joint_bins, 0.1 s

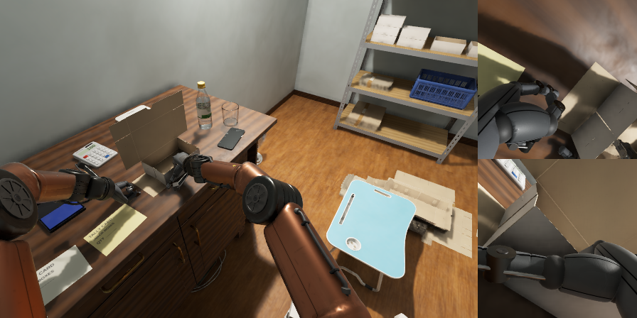R joints -6 83 18 47 -123 5 81, 739 98 8, 37 20 -91, 80 43 42, 54, tips 87 -15 61, 18 47 105, -1 55 106, -11 48 102. L joints 8 49 -14 82 52 36 75, 644 217 57, 69 -69 -21, 15 -15 98, 0, tips 28 -65 79, 24 -91 102, 5 -34 54, -8 -32 50. Torso joints 100. Camera 62 -14 637, 74 -13 -66, -17 -99 0

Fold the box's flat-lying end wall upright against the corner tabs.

128 128 127 127 129 127 128 166 128 128 128 128 128 128 128 126 128 128 128 128 128 129 128 127 128 128 128 0 128 128 128 128 128 128 128 128 128 128 128 128 128
